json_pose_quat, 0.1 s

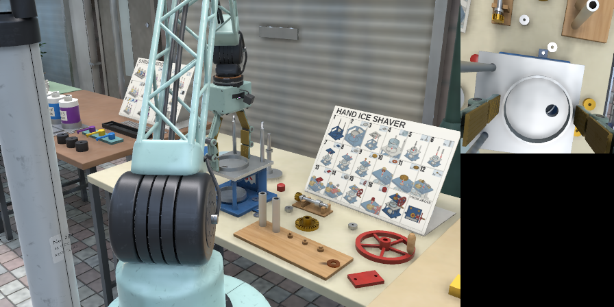R 481 -613 144, 0 0 -100, 1 100 0, 128. Base. Camera -507 412 686, 65 -68 -35, -73 -69 -3
{"arm": {"position": [0.481, -0.613, 0.144], "rotation": [0.001, 0.003, 1.000, 0.001], "gripper": 0.128}, "base": [0.000, 0.000, 0.000]}

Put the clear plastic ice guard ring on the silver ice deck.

{"arm": {"position": [0.481, -0.613, 0.171], "gripper": 0.124}}
